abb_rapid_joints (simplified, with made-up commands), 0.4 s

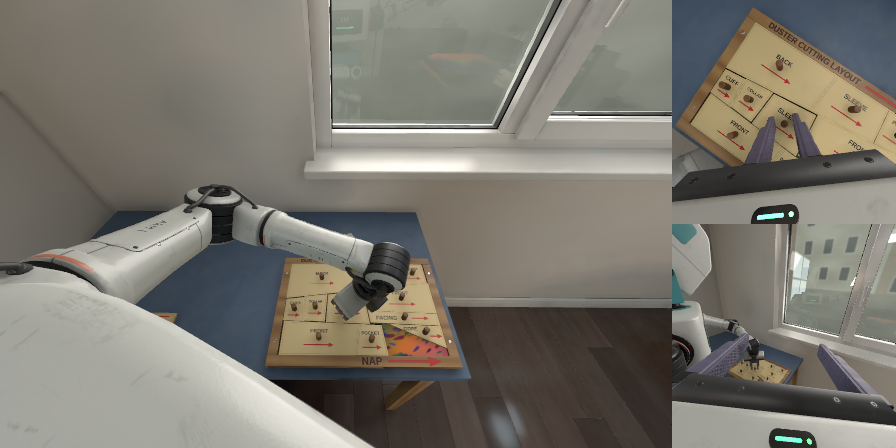R joints 88 134 -67 110 -3 80 -64, 254 -394 523, 58 80 -13, 80 -59 -8, 128. L joints 64 24 -91 107 -125 102 151, 390 126 34, 11 28 -95, 93 -37 0, 32. Torso joints 396. Base. Head 26 46. Camera 142 35 587, 62 31 -72, 44 -90 0
T_ROB_R: MoveAbsJ [87.8,133.6,-67.2,109.9,-3.1,79.5,-63.9], v10, fine, tool0;
T_ROB_R: g_MoveTo 128.0;
T_ROB_L: MoveAbsJ [63.5,23.9,-90.9,106.6,-124.8,101.5,151.3], v10, fine, tool0;
T_ROB_L: g_MoveTo 31.5;
Set_torso [396.4];
Set_base [0.0,0.0,0.0];
Set_head [26.1,45.9];

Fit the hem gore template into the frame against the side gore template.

T_ROB_L: MoveAbsJ [65.3,25.2,-88.6,109.8,-122.1,104.5,152.3], v80, fine, tool0;
Set_head [25.9,45.8];
